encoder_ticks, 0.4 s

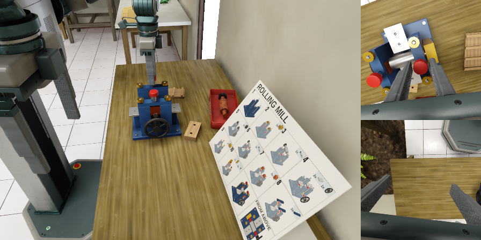R joints 12 110 6 125 -63 93 -146, 368 -477 1139, 0 0 -100, 0 100 0, 128. L joints 106 18 -101 117 101 -78 97, 473 5 996, 0 0 -100, -1 100 0, 38. Torso joints 696. Base. Camera 593 -789 1424, -1 79 -62, 100 2 0
2181,3302,2118,3465,1328,3107,389,128,3252,2248,900,3374,3196,1158,3149,38,696,0,0,2048

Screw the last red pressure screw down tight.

2181,3301,2118,3466,1327,3107,390,128,3289,2242,857,3377,3215,1203,3776,38,697,0,0,2048
